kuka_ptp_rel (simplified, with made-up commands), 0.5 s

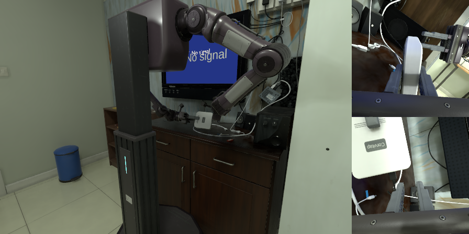R joints 6 60 -76 112 37 -8 -36, 415 -138 926, 82 45 -36, 42 -5 91, 21. L joints 32 37 -98 73 25 43 -105, 399 -8 878, 25 -97 -3, -85 -23 47, 27. Torso joints 861. Base. Camera -547 -613 1145, 74 63 -22, 64 -77 -2

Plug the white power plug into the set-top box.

R: PTP_REL {A1 2.83, A2 -4.67, A3 11.38, A4 10.61, A5 -20.00, A6 -42.11, A7 31.49}
R: GRIP(20.7)
L: PTP_REL {A1 0.15, A2 1.14, A3 2.47, A4 -2.17, A5 -15.68, A6 12.20, A7 25.44}
L: GRIP(0.0)
